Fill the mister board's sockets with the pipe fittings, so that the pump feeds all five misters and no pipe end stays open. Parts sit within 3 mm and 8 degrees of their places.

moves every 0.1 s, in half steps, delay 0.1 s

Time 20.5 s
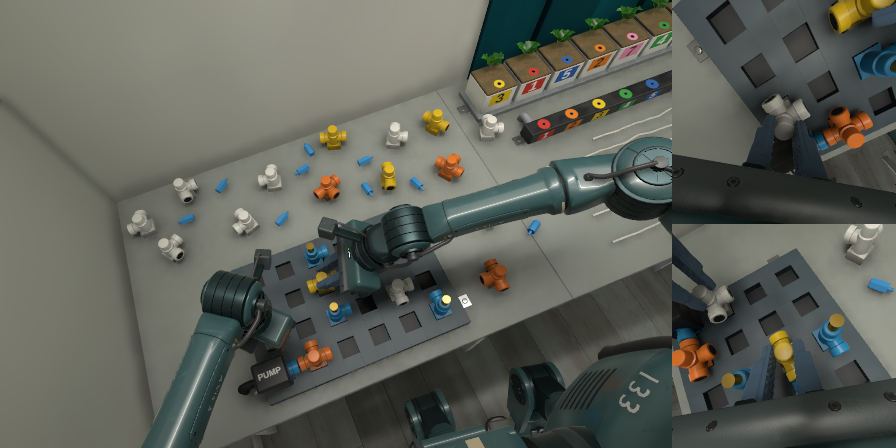C565 R480685309437578496493500600021e586621318 L460687283501600500592499461020e446618211

R505522503501500496500 L500520500
L500514500
L499506502500500500500
hold
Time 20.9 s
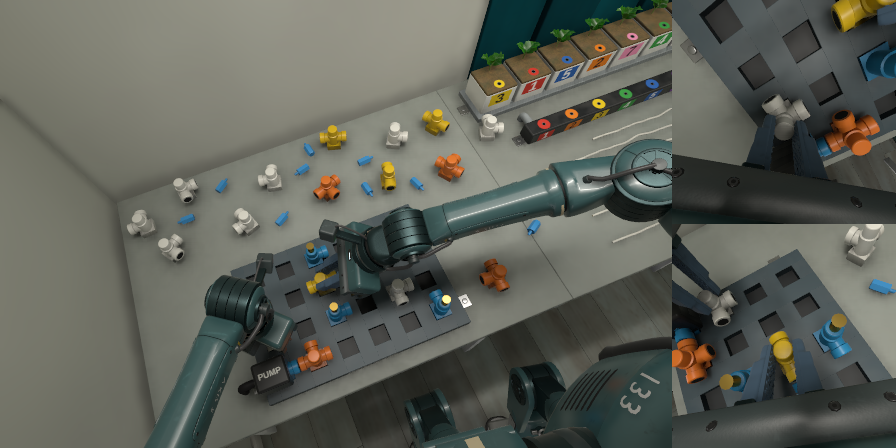C565 R480686309437577496493499600020e586622318 L460688283501600500592499460020e446618211

hold
R506490502 L499502502500500500540
R507458504 L499500502500500500540
R512420509 L500494500500500500540
R525400517499500502500 L501484498500500500540
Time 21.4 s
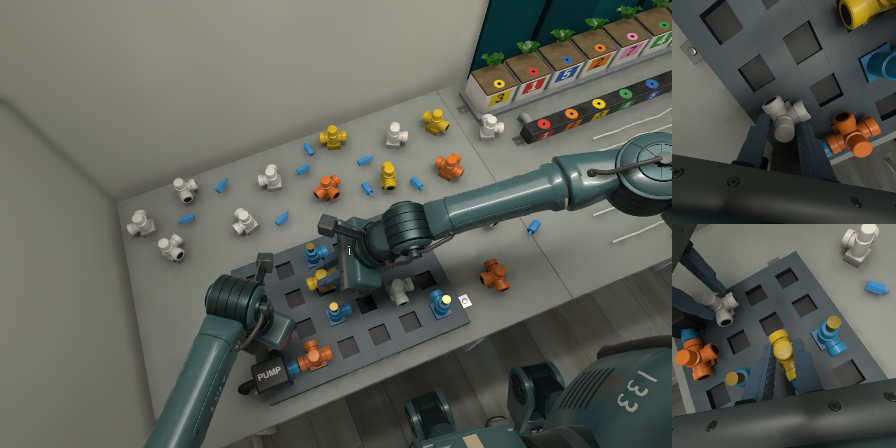C565 R483675311439579496493500600020e588617320 L460688283501600500592499460045e446619211

R544408530 L500480500500500500539
R561428545499500504500 L501478502
R576452557499500504500 L500474506
R585470564499498504500e592486536 L496468514
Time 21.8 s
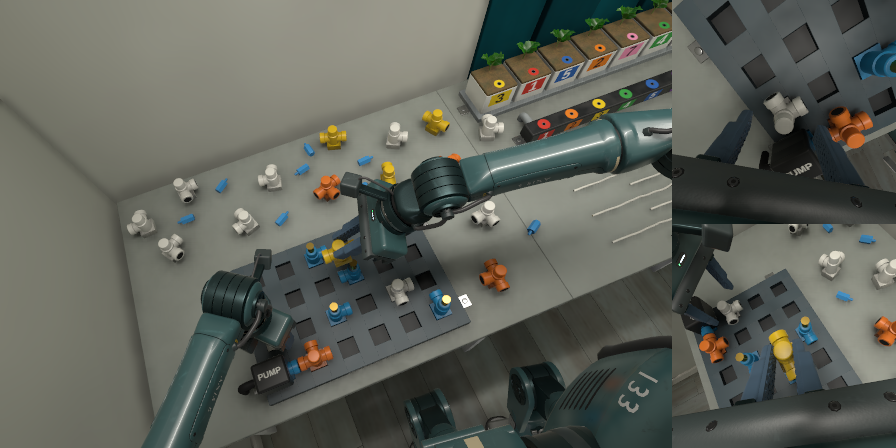C565 R494662319437577496494500600020e602608327 L460684284501600500592499460076e446618211

R588490567501498504500 L490470529502498499500
R590502567501500504500 L487478540505498497500
R590510565499500504500 L483488547507496498500
R588512567 L485494550509496498500
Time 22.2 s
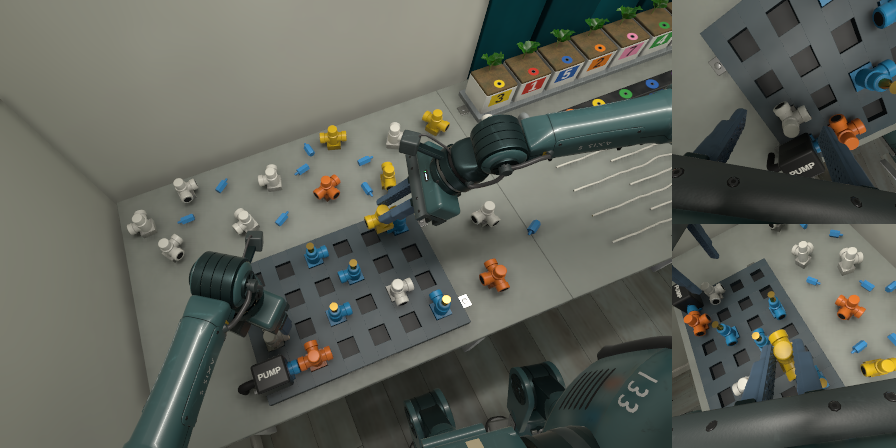C565 R512661332434575496493500600020e623610333 L457679291502600503592499462079e445618216

R588514567499500502500 L483500549509498498500
R590514567499500504500 L482504551507498498500
R590514567499500504500 L482506551507496498500
R588516567499500504500e547516496 L484506552509496498500e497492534
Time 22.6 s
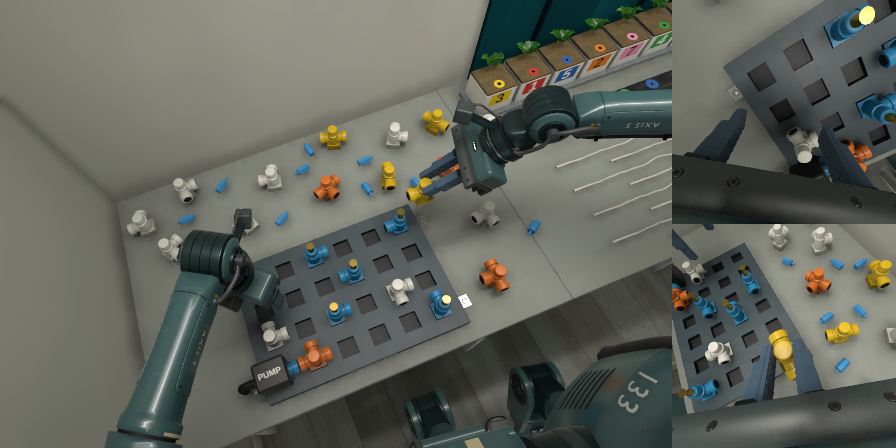C565 R533664348432573495493500600020e641616334 L453679303504599509593500464079e444618223

R588516567501500504500e573524490 L485506550509498498500e500492533
R590514567 L483504549509498498500e501494535
R592518566499500504500 L482502551507496498500
R588516567499500504500 L485496550509496496500
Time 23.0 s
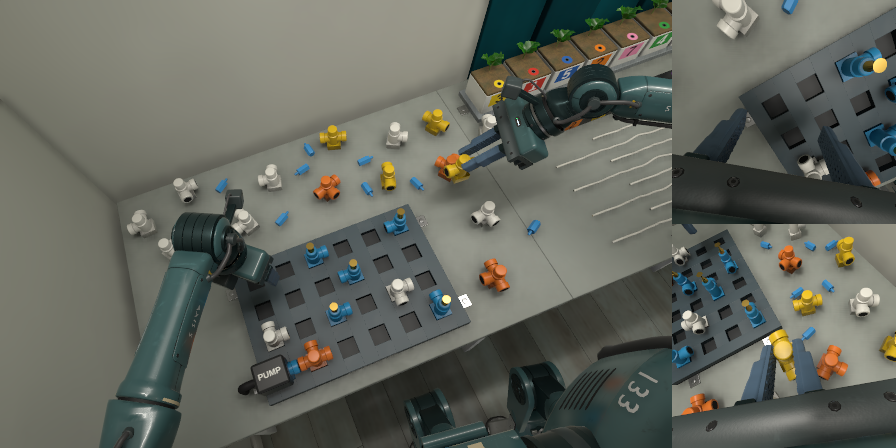C565 R550667360430572495493500600020e655621331 L450680313505599514594500466079e444617231

R588524567 L490482530
R587530564501500502500 L496464514507498498500
R580544558501500504500 L501458504506498500500
R569556551 L500464500504498499500
